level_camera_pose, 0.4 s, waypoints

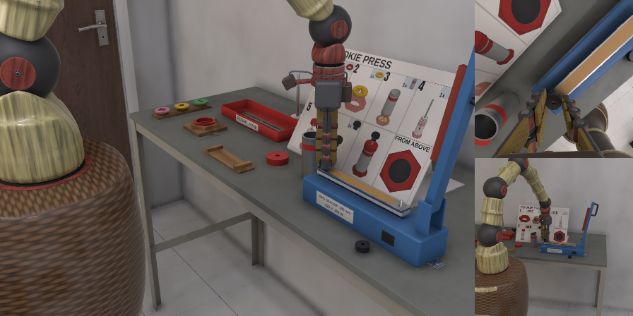R 177 460 1030, 1 100 -1, -16 0 -99, 25. Base. Camera 1385, -1 40 91, 100 3 0
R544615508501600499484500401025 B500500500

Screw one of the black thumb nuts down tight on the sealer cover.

R544615508501600500414501450017
